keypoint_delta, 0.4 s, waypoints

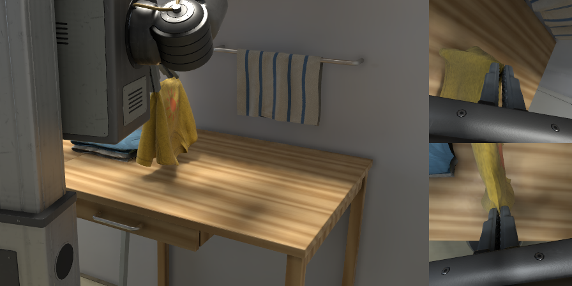R -142 278 1313, 15 97 20, 97 -10 -22, 3. L -108 278 1475, 58 78 24, 81 -55 -19, 6. Base. Camera 524, 1 31 95, 100 -3 0

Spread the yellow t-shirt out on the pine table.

R503502535497499506488502507 L504505533508492503501498507 B500500500
